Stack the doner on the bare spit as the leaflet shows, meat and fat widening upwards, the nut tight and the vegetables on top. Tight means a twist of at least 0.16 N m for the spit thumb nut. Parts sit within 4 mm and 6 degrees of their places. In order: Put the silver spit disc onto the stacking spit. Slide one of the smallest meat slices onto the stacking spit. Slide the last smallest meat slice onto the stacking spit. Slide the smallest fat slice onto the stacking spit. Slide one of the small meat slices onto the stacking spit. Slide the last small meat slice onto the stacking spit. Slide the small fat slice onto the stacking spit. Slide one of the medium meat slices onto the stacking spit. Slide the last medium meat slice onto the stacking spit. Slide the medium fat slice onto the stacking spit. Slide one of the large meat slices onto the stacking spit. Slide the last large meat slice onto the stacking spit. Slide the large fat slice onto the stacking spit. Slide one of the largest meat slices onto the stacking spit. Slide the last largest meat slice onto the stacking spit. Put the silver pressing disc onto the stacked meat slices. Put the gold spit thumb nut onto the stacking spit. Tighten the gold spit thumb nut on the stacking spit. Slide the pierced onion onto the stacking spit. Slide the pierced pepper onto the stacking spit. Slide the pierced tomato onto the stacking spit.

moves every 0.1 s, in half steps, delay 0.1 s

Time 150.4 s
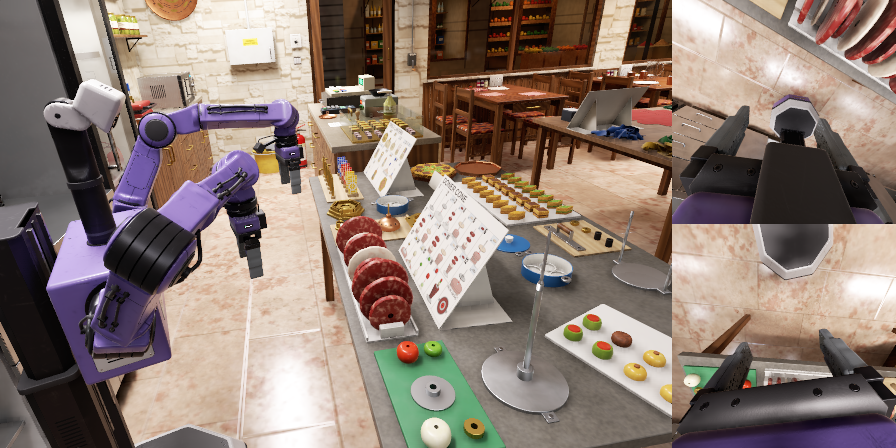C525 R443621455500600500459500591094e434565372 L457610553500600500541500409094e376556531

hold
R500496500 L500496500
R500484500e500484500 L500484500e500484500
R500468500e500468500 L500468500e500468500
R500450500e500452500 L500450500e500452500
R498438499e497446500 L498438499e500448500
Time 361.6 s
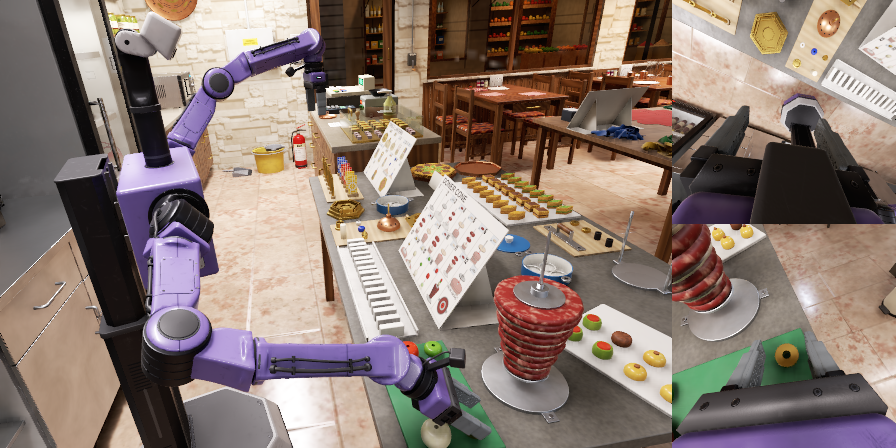C525 R554666386576564497496500400056e434604372 L478566620500600500539500408094e406535584

R500530500
R499516502
R499508502
hold
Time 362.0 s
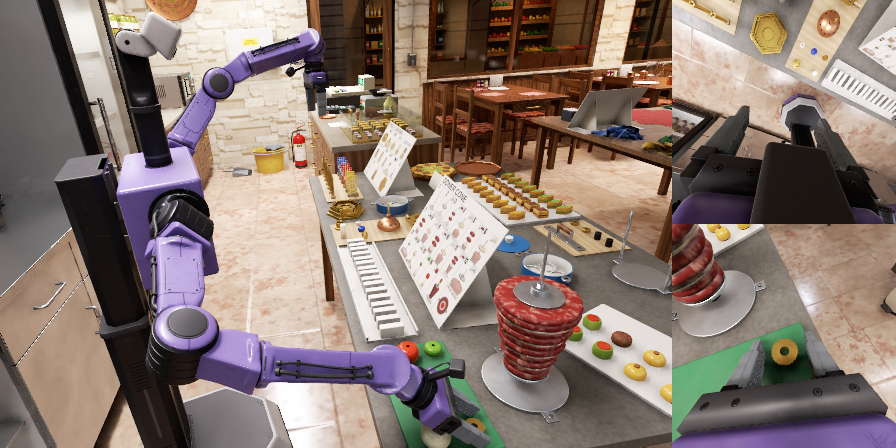C525 R554671386576564497496500400056e436605373 L478566620500600500539500408094e406535584

R500500500500500500460
R500500500500500500460
R500500500500500500464
hold
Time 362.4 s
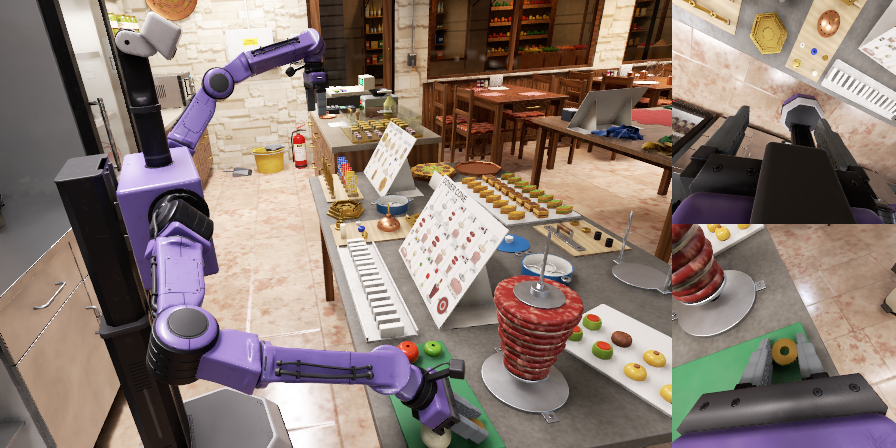C525 R554671386576564497496500400035e436605373 L478566620500600500539500408094e406535584

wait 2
R500484500
R500466500
R502432501
R504408505500502500500
R512382511500508500500
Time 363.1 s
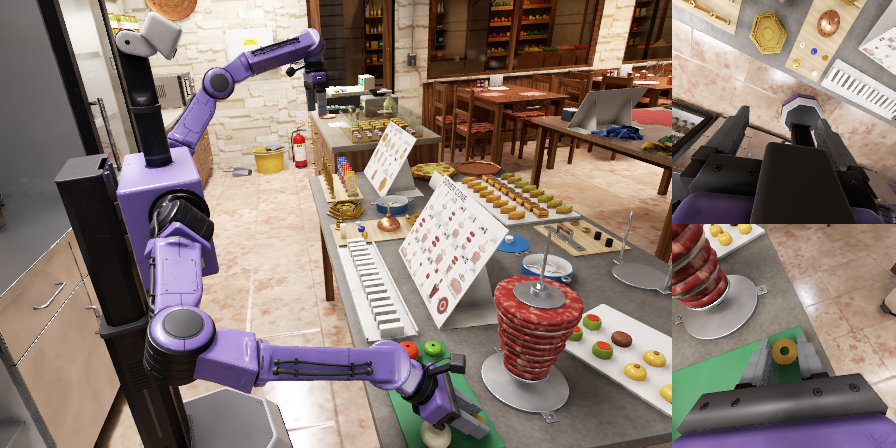C525 R554667386576565497496500400035e434604372 L478566620500600500539500408094e406535584

R521372518500514500500
R529364524500518500500
R533362526498518499500
R534360528498520499500
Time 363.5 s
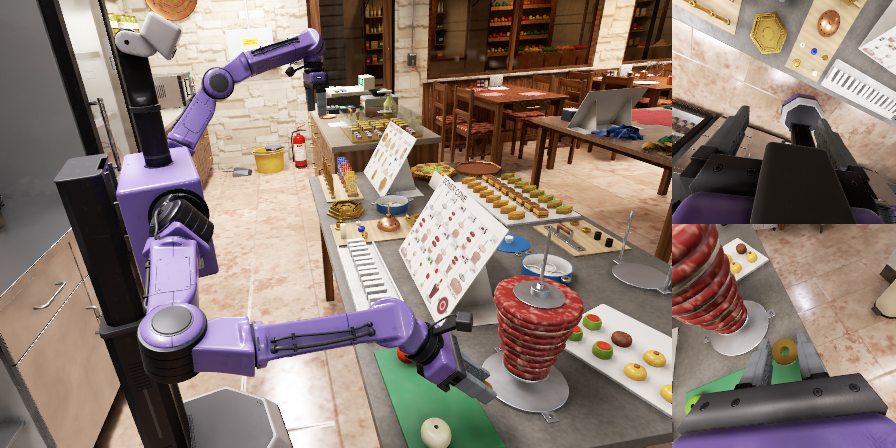C525 R558643389576565492489500401035e436601372 L478566620500600500539500408094e406535584

R534362528500520500500
R534364532500520500500
R537366537500518500500
R539374551498516499500
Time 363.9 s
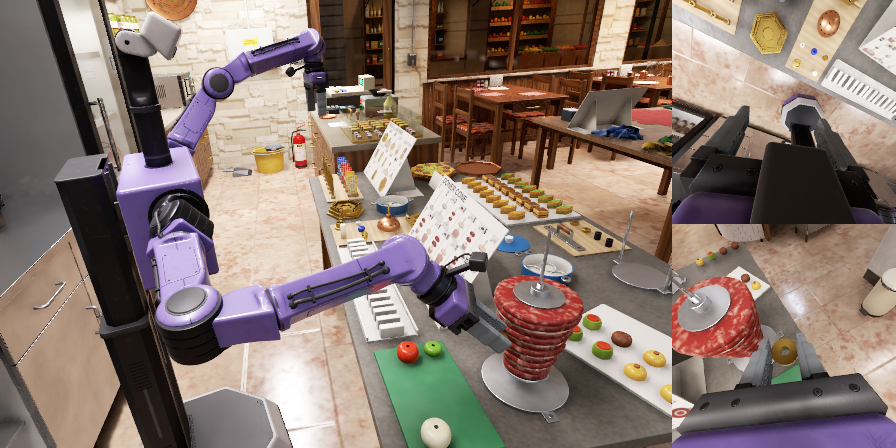C525 R563623393575565484479500402035e443595374 L478566620500600500539500408094e406535584

R544382565500516500500
R549394578500514500500
R552400585501512498500
R552408588498510499500
